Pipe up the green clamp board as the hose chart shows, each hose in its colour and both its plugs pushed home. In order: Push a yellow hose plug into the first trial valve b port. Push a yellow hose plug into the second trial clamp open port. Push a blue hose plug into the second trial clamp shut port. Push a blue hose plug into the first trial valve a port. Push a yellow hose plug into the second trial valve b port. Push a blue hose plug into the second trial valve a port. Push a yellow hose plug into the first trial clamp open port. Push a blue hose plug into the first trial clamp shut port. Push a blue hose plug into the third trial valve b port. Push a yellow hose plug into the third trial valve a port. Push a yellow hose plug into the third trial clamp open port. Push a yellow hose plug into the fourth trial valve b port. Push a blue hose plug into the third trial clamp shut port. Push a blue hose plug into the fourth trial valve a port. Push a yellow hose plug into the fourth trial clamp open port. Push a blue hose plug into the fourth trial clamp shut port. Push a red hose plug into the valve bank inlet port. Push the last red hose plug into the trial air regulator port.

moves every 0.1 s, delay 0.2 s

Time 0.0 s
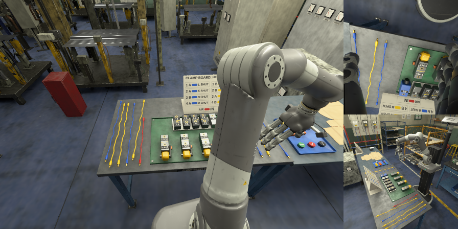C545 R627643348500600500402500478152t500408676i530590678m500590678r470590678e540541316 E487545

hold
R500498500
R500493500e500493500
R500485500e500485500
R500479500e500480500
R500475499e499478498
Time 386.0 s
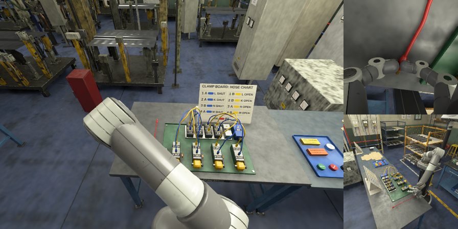C545 R465723362518598499595483528000t500485658i530625657m500508659r470635646e463572310 E487545

Rt500501499m500497499
Rt500507495i500497503m500488493
Rt500513490i500494505m500478485
Rt500518487i500491508m500472478
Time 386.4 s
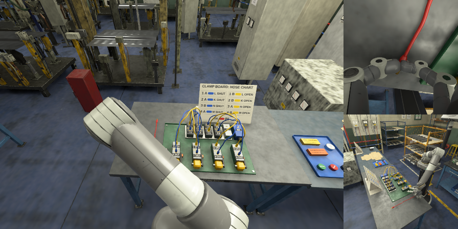C545 R465723362517598499595484528000t500488658i530625657m500507660r470635646e463572310 E487545

R507510496m500473479r500496505
R504505498498502510500t500510493i500498502m500483487
R500500500499501508500t500496500i500505496m500503497
R497494500498498508500t500486501i500507494m500517501
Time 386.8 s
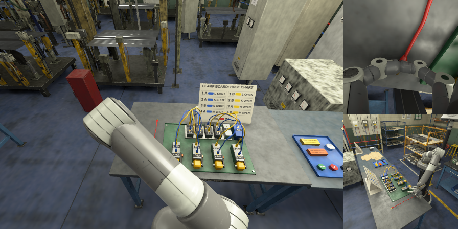C545 R465723362518598499595483528000t500489657i530616664m500505659r470635646e463572310 E487545

R495490498498495508500t500486502m500518502r500495506
R498490497499491507500i500504496r500493507
R500492495499487504500t500494500r500492508
R502495495499486502500t500497500i500504496r500496504
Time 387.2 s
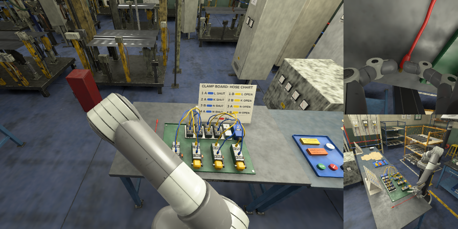C545 R463720361512599498593489534019t500478658i530622660m500520659r470631651e468567311 E487545

R503499496500488501500r500501499
Rr500502498
R502500500
Rr500502498
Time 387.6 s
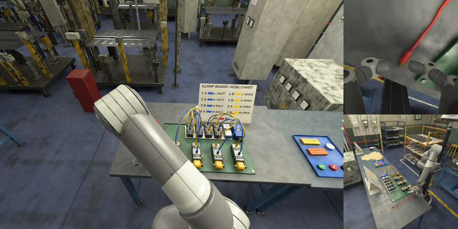C545 R464718359510600500586491550026t500474658i530621660m500524660r470623658e471564312 E487545

Ri500505496
R500502499
R503508497i500502498
R506514495
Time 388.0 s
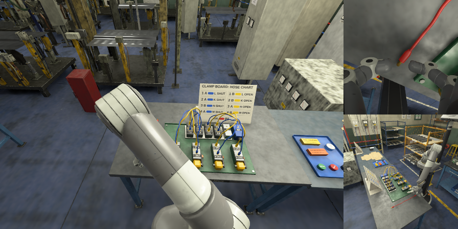C545 R465718359510600500586492551027t500473658i530623659m500524660r470623659e471564312 E487545

R506515496
R503512497
R501509498
R500505499
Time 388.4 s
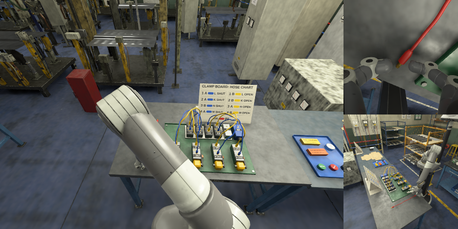C545 R467724358510600500586492551027t500473658i530625657m500524660r470623659e470567315 E487545

R495502501500503500500
R490501502500508500500
R485501504500513499500
R483501505500516499500
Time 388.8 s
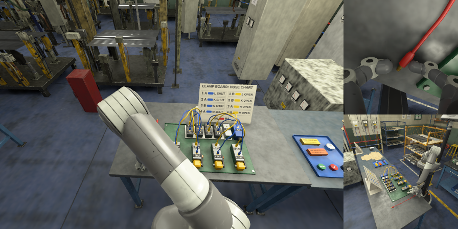C545 R465726358510600499588492548026t500474657i530625657m500524660r470623659e468569315 E487545

R481501507500518500500
R480501508500518500500
R480501509500518500500t500499501
R480501509500518500500
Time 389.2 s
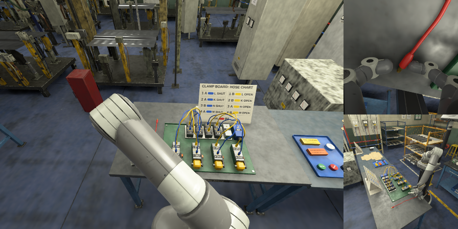C545 R458726360510599497597491524026t500474657i530625657m500524660r470623659e463573312 E487545

R481501509500518500500
R482501510501518500500t500498502
R484501510501518501500
R487500508500519502500
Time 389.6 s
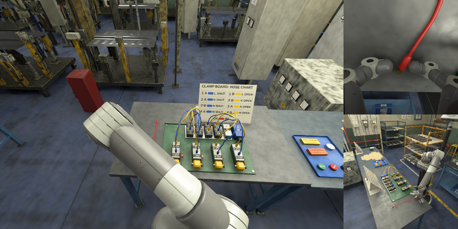C545 R449726364509599494600491497026t500475657i530625657m500524660r470623659e458579310 E487545

R496498506500519502500
R503494504501518502500
R507491503501518502500
R506490502501517503500t500500499
